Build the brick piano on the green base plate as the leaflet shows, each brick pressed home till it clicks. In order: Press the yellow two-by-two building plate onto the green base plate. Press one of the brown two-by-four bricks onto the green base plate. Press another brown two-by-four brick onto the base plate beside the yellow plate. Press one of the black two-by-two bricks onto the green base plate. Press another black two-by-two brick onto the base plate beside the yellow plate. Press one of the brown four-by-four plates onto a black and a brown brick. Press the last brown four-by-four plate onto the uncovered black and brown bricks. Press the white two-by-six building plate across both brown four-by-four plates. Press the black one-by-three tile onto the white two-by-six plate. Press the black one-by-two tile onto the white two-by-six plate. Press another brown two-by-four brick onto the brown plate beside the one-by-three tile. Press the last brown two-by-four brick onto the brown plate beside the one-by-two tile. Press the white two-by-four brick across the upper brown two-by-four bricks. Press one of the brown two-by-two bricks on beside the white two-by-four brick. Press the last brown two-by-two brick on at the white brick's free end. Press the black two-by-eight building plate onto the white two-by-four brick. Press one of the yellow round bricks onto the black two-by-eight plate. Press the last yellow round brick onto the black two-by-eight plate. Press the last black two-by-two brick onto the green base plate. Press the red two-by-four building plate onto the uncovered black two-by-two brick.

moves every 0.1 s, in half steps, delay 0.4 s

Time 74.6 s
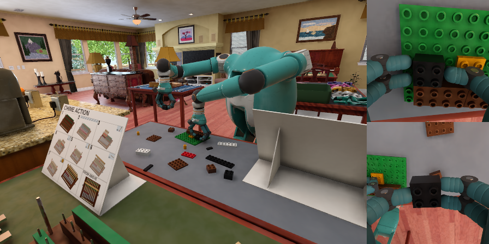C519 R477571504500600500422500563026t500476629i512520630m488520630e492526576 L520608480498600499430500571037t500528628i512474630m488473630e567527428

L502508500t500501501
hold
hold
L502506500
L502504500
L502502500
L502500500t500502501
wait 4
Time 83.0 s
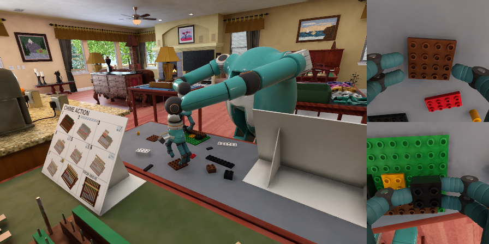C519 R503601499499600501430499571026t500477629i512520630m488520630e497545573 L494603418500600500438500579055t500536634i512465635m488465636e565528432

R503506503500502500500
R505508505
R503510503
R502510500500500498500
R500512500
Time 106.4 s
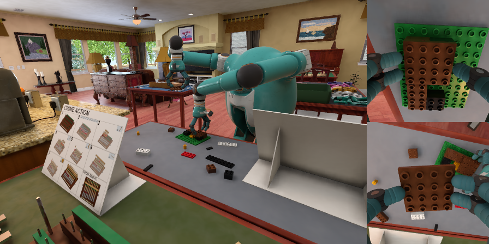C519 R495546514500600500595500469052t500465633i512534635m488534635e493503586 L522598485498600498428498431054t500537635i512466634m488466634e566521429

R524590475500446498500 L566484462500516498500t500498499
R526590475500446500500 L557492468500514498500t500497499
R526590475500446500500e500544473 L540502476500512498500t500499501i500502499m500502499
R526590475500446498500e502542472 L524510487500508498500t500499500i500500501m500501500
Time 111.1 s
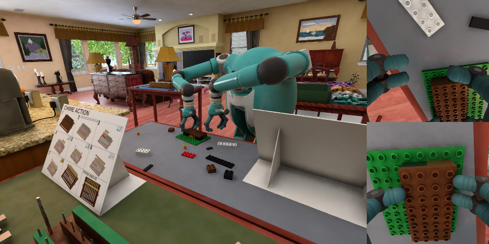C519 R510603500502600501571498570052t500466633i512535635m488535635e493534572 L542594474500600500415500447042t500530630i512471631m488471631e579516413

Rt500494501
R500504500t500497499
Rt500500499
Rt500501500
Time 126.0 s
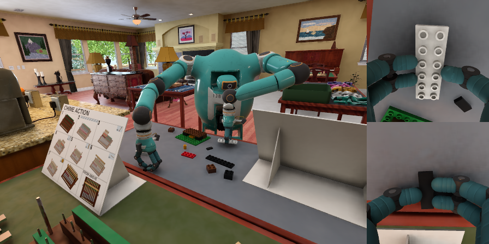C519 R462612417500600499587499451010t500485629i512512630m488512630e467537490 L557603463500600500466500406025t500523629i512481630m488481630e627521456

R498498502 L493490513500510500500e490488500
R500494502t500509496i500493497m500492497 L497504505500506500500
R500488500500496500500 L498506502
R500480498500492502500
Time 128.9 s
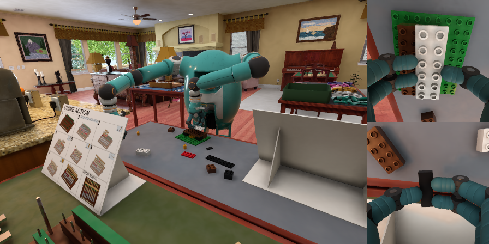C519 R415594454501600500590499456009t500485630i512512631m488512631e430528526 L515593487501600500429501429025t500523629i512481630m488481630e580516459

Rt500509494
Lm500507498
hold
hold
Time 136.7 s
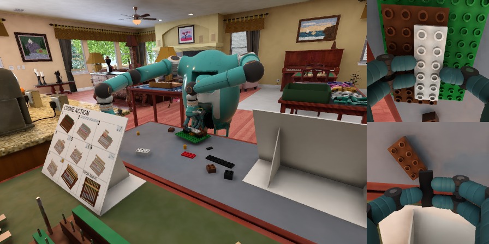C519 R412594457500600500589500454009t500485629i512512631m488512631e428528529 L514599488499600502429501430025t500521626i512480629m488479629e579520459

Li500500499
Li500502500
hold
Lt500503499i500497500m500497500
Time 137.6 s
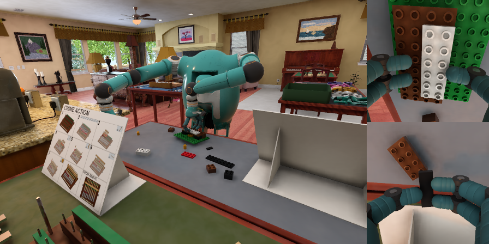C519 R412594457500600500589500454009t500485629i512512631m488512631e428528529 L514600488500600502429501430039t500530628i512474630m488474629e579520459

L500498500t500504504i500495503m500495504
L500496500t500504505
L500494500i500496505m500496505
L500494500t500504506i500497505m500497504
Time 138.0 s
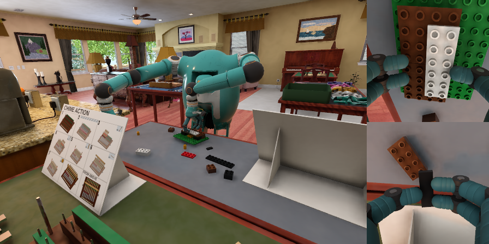C519 R412594457500600500589500454009t500485629i512512631m488512631e428528529 L514600488500600502429501430047t500534630i512470630m488470630e579520459

L500492500t500504505i500497505m500497504
L500492500t500506506i500497505m500497505
L500494500t500505503
L500496500t500499501i500497504m500497504
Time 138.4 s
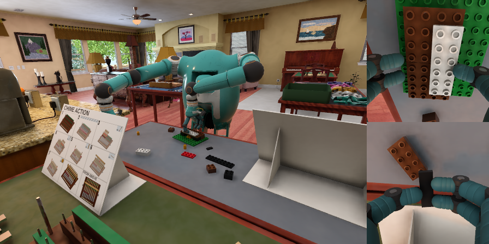C519 R412594457500600500589500454009t500485629i512512631m488512631e428528529 L514599488500600502429501430057t500539636i512464635m488464635e579520459

L500496500t500496499
L502494500
L502492500t500500499
Lt500501500
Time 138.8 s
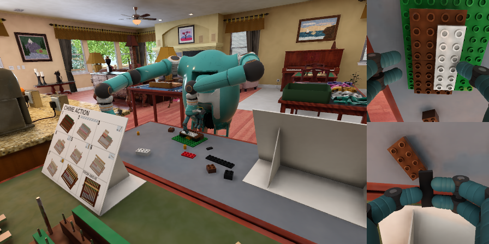C519 R412594457500600500589500454009t500485629i512512631m488512631e428528529 L514597488499600502429501430067t500545642i512461641m488461641e579519459

hold
hold
L500498500
L500494500
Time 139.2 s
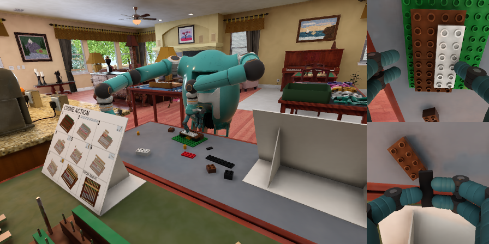C519 R412594457500600500589500454009t500485629i512512631m488512631e428528529 L514596488499600502429501430066t500542641i512459643m488459643e579518459

L500492500
L500494500
hold
hold
hold
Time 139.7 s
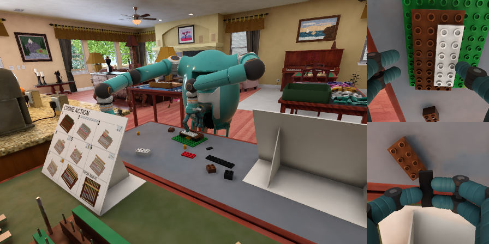C519 R412594457500600500589500454009t500485629i512512631m488512631e428528529 L514595488499600502429501430067t500542641i512459643m488459643e580518459

R510500502500496500500 L503500497500496500500
R523500505500492500500 L507502489500488500500
R542500512500486500500 L516504477500476498500
R562500516500478500500 L524506467498464498500
R583500521500470500500 L530508458498454498500e539496492
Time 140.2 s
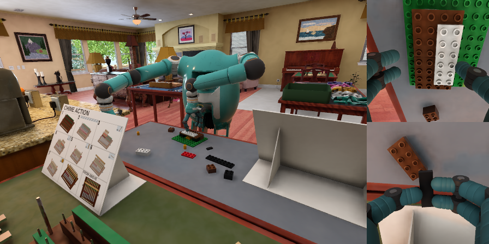C519 R413594457500600500589500455009t500485629i512512631m488512631e428528530 L514595488499600502429501429067t500542641i512459643m488459643e580517459

R603500526500464500500 L536510451500448500500e547496492
R612500530500462500500 L537510445500444500500
R616502531500460500500 L535510444498444498500
R618500529500458498500 L531510444498444498500
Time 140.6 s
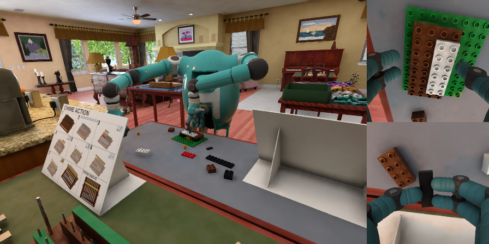C519 R424594460500600500595500467009t500485629i512512631m488512631e424529535 L518596483500600501446501416067t500542641i512459643m488459643e586517457

R618500531500458498500 L528510441500442498500
R616502531500458500500e518504477 L524510440500442500500
R618502529502458500500 L520512441498446500500
R618500529502460498500 L514518450498452500500
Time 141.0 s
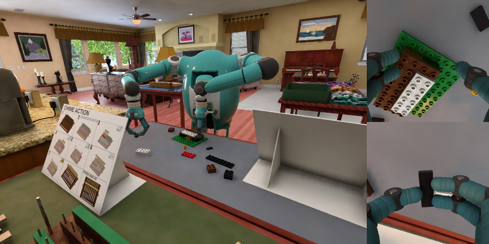C519 R449594467500600499600500497009t500485629i512512631m488512631e424531536 L526598471500600501486501401067t500542641i512459643m488459643e597518457

R616500531500460498500 L510522465500460498500
R616500531500458500500 L504520482500474498500
R617500529500458500500 L499514494498484500500
R609502527500462498500 L500510500
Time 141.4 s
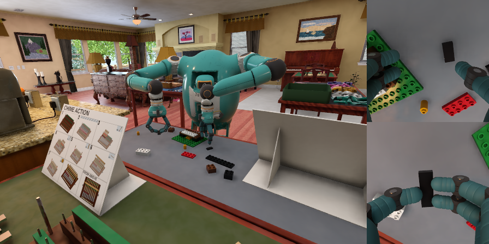C519 R475594474500600500596500529009t500485629i512512631m488512631e429532530 L531600458500600500528500404067t500542641i512459643m488459643e602520457

R597502524500466500500
R576506519500474500500
R552512514500480500500
R527518508500488500500
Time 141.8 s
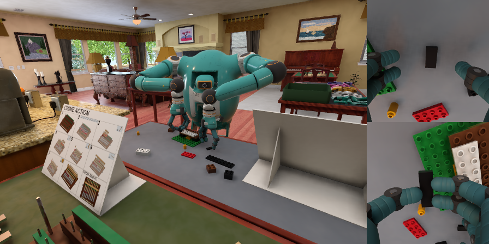C519 R501594481500600500582500557009t500485629i512512631m488512631e440535520 L532604454500600500546500411067t500542641i512459643m488459643e602522457

R510518502500492498500
R500512500
R498506500500500500500
hold
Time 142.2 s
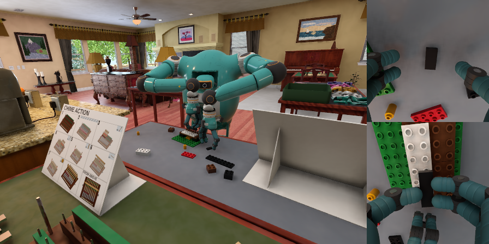C519 R516596485500600500570501571009t500485629i512512631m488512631e448537515 L532604454500600500545500411067t500542641i512459643m488459643e602522457

R500500500
hold
R496500499
R495500497
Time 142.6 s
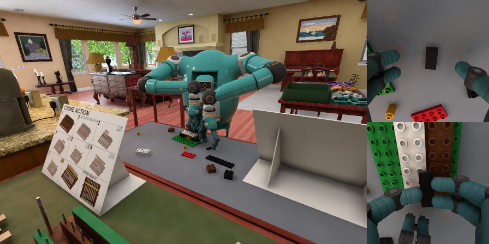C519 R516598485500600500568500573009t500485629i512512631m488512631e448538516 L532604454500600500545500411067t500542641i512459643m488459643e602522457

R495502497
R494504499
R494506499502502500500
R494506499
R498506500
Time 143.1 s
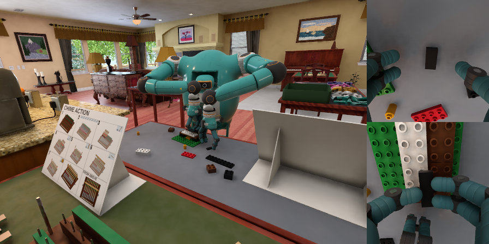C519 R515598484500600500569500573009t500485629i512512631m488512631e448538516 L532604454500600500545500411067t500542641i512459643m488459643e602522457

R500506500
R500508500
R500506500t500508496i500492496
R500504500
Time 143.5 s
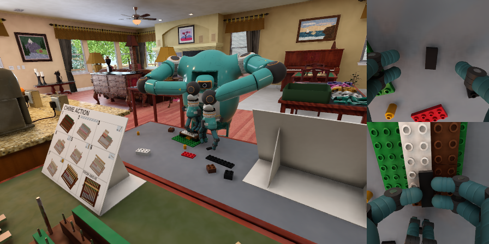C519 R514600484500600501569500572009t500485629i512512631m488512631e447539516 L532604454500600500545500411067t500542641i512459643m488459643e602522457

hold
hold
R500500498
R500498498
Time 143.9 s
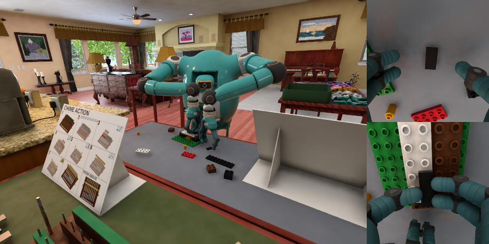C519 R514601484500600501569500572009t500485630i512511631m488511631e447539517 L532604454500600500545500411067t500542641i512459643m488459643e602522457

hold
hold
R500502500498500500500t500510494i500494497
R500504500
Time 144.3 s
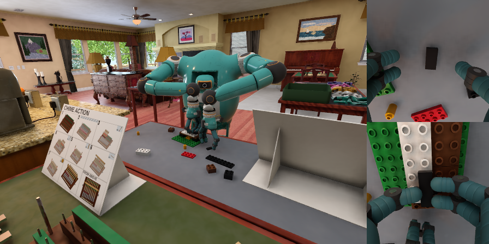C519 R514601484500600501569500572009t500485630i512511631m488511630e448539517 L532604454500600500545500411067t500542641i512459643m488459643e602522457

hold
hold
R500508500502500498500t500513492i500492496m500491495
R500512500t500513491i500491495m500490494
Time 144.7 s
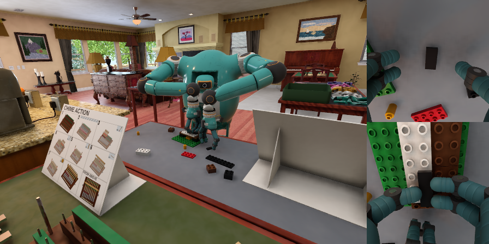C519 R514601484500600500569500572009t500484630i512511630m488511630e447539517 L532604454500600500545500411067t500542641i512459643m488459643e602522457

R500516500502500498500
R500516500502500498500
R500516500 L500500498
R500516500502500498500
hold
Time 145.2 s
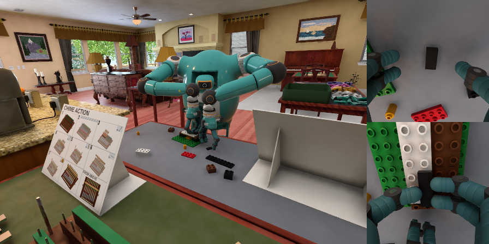C519 R514601484501600501569499572009t500485630i512511630m488511630e447540517 L532604455500600500545500411067t500542641i512459643m488459643e602522457

hold
R500512500500500502500
R500506500t500510495i500492496m500492496
R500504500500500502500t500503499i500497499m500497499
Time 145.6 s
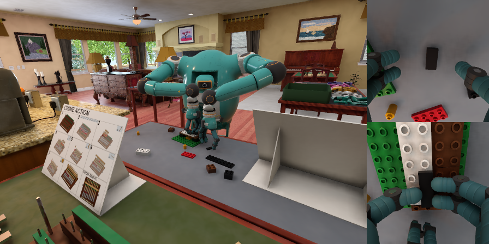C519 R514602484502600501569498572010t500485629i512512630m488512630e447540517 L532604455500600500545500411067t500542641i512459643m488459643e602522457

R500502500t500499500i500501500m500501500
R500500500t500498500i500502500m500502500
Rt500496500i500504500m500504500
Rt500495500i500505500m500505500
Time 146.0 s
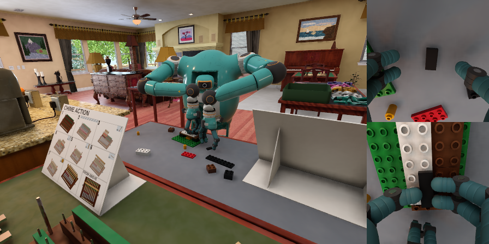C519 R514602484501600501569499572010t500485629i512512630m488512630e447540517 L533605454500600500545500411067t500542641i512459643m488459643e602522457

Rt500495500i500505500m500505500
Rt500498500i500504500m500504500
hold
Rt500498500i500504500m500504500
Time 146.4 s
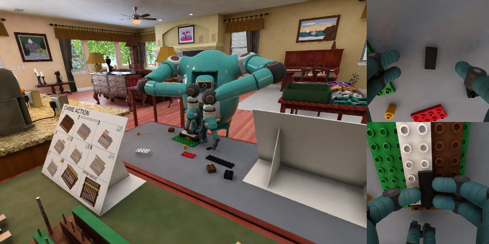C519 R514602484500600500569500572015t500482629i512514630m488514630e447540517 L532604454500600500545500411067t500542641i512459643m488459643e602522457

R500490500t500491501i500511500m500511500
R498478502
R486470499500504500500t500493501
R468470495500510500500
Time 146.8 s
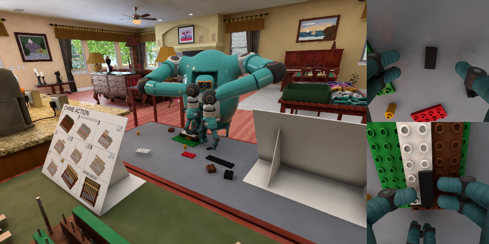C519 R514602484500600500569499572023t500479629i512519630m488519630e447540517 L532604454500600500545500411067t500542641i512459643m488459643e602522457

R439476490500514500500t500499500
R413482484500516500500
R391482481500520500500
R379480481500524500500
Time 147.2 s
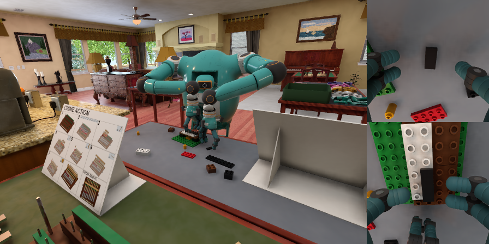C519 R512597483500600500571500570041t500470630i512529630m488529630e445536518 L533604454500600500545500411067t500542641i512459643m488459643e602522457

R373482479500524500500
R373484479500524500500
R374492477500524500500e461474546
R374500477500524502500
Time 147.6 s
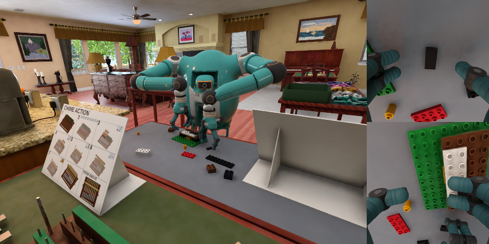C519 R491592480500600500580500560043t500470630i512529630m488529630e431532527 L532604454500600500545500411067t500542641i512459643m488459643e602522457

R374508477500524502500
R375518480500526500500
R375524480500526500500
R376528478500524502500
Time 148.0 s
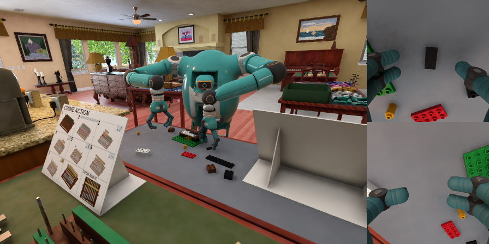C519 R463589475501600500590500544042t500470630i512529630m488529630e422527538 L532604454500600500545500411067t500542641i512459643m488459643e602521457

R380530479500522502500
R388530480500522500500
R407528485500520500500
R429526488500514502500
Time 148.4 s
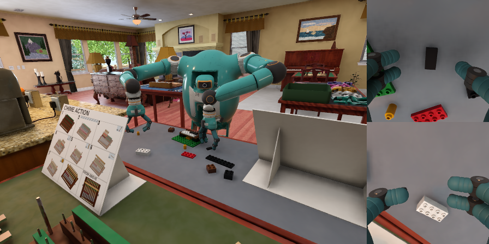C519 R435593470501600500597499526042t500470630i512529630m488529630e419528542 L532604454500600500545500411067t500542641i512459643m488459643e602522457

R461524491500510502500
R485522494500506502500
R496516499
R500506500
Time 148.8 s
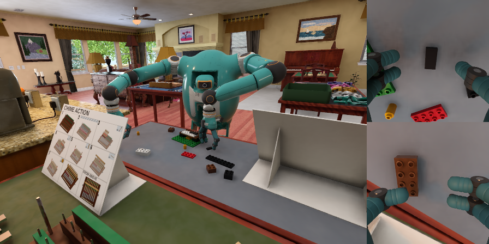C519 R412600466501600501599499510042t500470630i512529630m488529630e423530538 L532604454500600500545500411067t500542641i512459643m488459643e602522457

hold
hold
hold
hold
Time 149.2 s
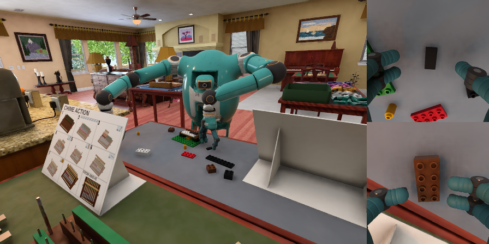C519 R408603465500600500600500506042t500470630i512529630m488529630e424532536 L532604454500600500545500411067t500542641i512459643m488459643e602522457

R502500498
hold
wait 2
Lt500495495i500509489m500509489
Lt500488489i500512488m500512488
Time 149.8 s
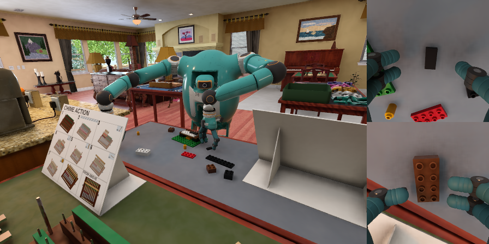C519 R409603465500600500600500507042t500470630i512529630m488529630e424532536 L532604454500600500545500411067t500542641i512459643m488459643e602522457

Lt500489489i500511490m500511490
Lt500493493i500510496m500510496
Li500506499m500506499
Lt500498499i500505500m500505500
Lt500495500i500504500m500504500
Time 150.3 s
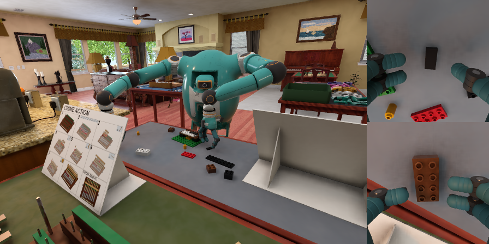C519 R409603465500600500600500507042t500470630i512529630m488529630e424532536 L532604454500600500545500411044t500532632i512470632m488470632e602522457

Li500500499m500499500
Lt500493499i500502499m500502499
Lt500498500i500501500m500501500
Lt500499499i500503499m500503499
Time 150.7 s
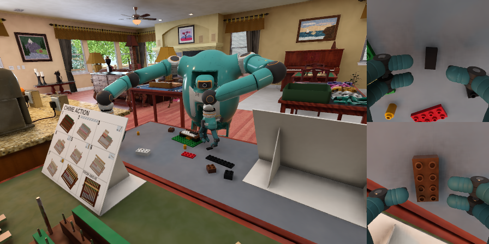C519 R409603465500600500600500507042t500470630i512529630m488529630e424532536 L532604454500600500545500411033t500527629i512477631m488477631e602522457

Lt500494497i500507498m500507498
Lt500499500i500501500m500501500
Lt500496499i500503499m500503499
Lt500503502i500497501m500497501
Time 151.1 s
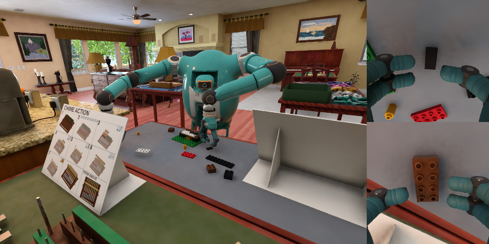C519 R409603465500600500600500507042t500470630i512529630m488529630e424532536 L532604454500600500545500411027t500523629i512479630m488479630e602522457

Li500497501
hold
L502502498m500499501
L503508497
L503520497
L502532498
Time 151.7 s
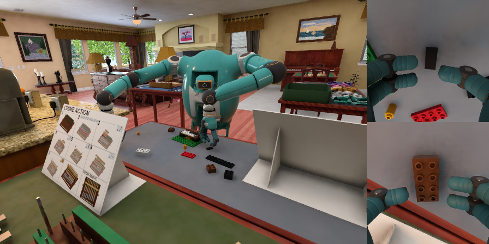C519 R409603465500600500600500507042t500470630i512529630m488529630e424532536 L532604454500600500545500411025t500522629i512480630m488480630e602522457

L500534500
L500526500
L500514500
L500510502
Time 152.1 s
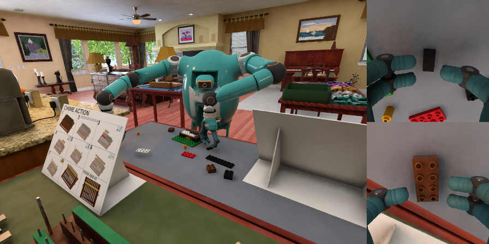C519 R409603465500600500600500507042t500470630i512529630m488529630e424532536 L533607454500600500545500411026t500522629i512479630m488479631e602524457

L500508502502500500500t500500501
Lt500495501i500504501m500504501
hold
Li500504501m500504501
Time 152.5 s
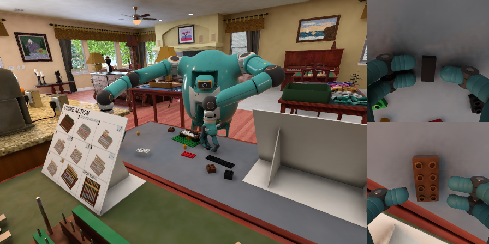C519 R409603465500600500600500507042t500470630i512529630m488529630e424532536 L533611454500600500545500411026t500522629i512479630m488479630e602526458

L502508500t500497501i500505501m500504501
Lm500505501
Lt500498501i500505500m500505500
Lt500497501i500505500m500505500
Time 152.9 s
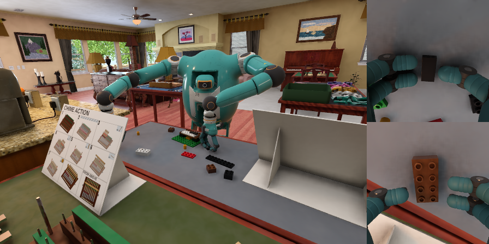C519 R409604465500600500600500507042t500470630i512529630m488529630e424532536 L533611454500600500545500411019t500518629i512482630m488482630e602526458

Lt500502500i500500501m500500501
Lt500498499i500501499m500502499
Lt500495497i500504497m500504497
Lt500492496i500506497m500506497
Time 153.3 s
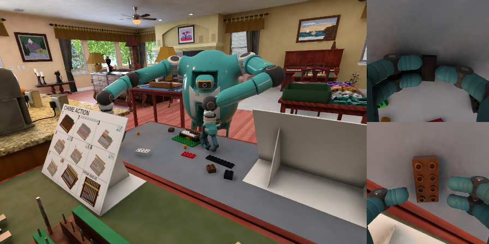C519 R409603465500600500600500507042t500470630i512529630m488529630e424532536 L533611454500600500545500411013t500516629i512487630m488487630e602526458

Lt500493497i500505498
Lt500493497i500506498m500506498
hold
hold
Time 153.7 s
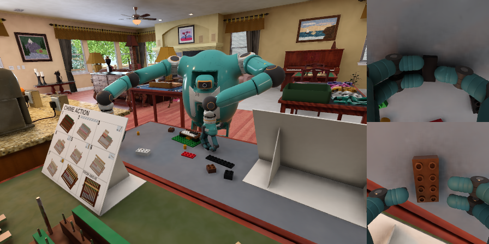C519 R409603465500600500600500507042t500470630i512529630m488529630e424532536 L533611454500600500545500411011t500516628i512488629m488488629e602526458

L502504500
L502502500
L502500500
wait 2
L500498502t500492497i500506498m500507498
hold
L500498500
L502498500
L500496500
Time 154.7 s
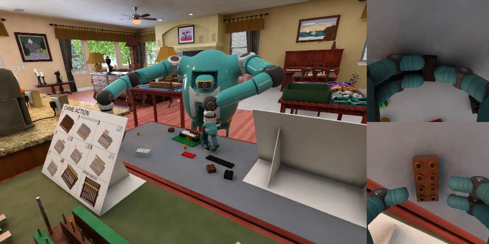C519 R409603465500600500600500507042t500470630i512529630m488529630e424532536 L533611454500600500545500411010t500516628i512488630m488488630e602526458

L500488500500506500500t500491495i500506497m500507496
L498478500500512500500
L494466507500522500500
L488458518500532500500e493468496
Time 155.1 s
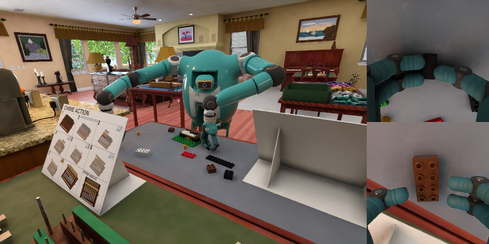C519 R409603465500600500600500507042t500470630i512529630m488529630e424532536 L533610454500600500545500411010t500515629i512489630m488489631e602525458

L476460533500542500500
L462468549500548500500
L452478565500552500500
L447486572500556500500
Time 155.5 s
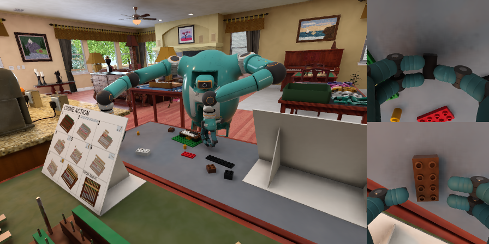C519 R409603465500600500600500507042t500470630i512529630m488529630e424532536 L532603456500600500530500405010t500515629i512489630m488489631e602521457

L444490575500558500500
L444490575500560502500
L446490574502560502500
L447492570502556500500
